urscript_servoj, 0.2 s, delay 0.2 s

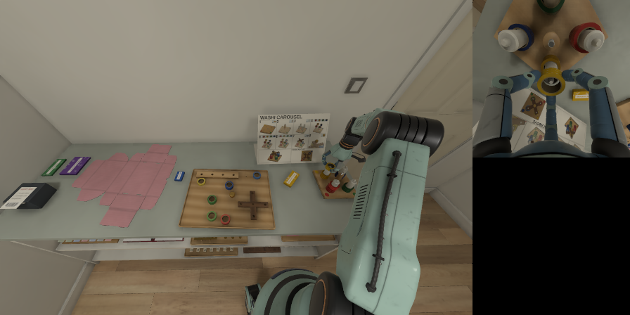R joints 36 53 69 3 55 -136, 507 -372 116, 0 0 -100, -15 99 0, 40, tips 0 -27 146, 24 14 146, -25 14 146. Torso joints 315. Base. Head -8 48. Camera 48 200 766, 67 -9 -74, -13 -99 0
servoj([0.6253, 0.9234, 1.2014, 0.0584, 0.9548, -2.3777])
rq_move(184)
set_thumb([0.000, -0.027, 0.146])
set_index([0.024, 0.014, 0.146])
set_middle([-0.025, 0.014, 0.146])
set_torso([0.315])
set_base([0.000, 0.000, 0.0000])
set_head([-0.1324, 0.8315])

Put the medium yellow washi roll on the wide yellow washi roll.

servoj([0.6244, 0.9807, 1.2094, 0.0662, 0.8817, -2.3844])
rq_move(210)
set_thumb([0.000, -0.015, 0.142])
set_index([0.011, 0.004, 0.140])
set_middle([-0.010, 0.006, 0.140])
set_base([0.000, 0.000, -0.0001])
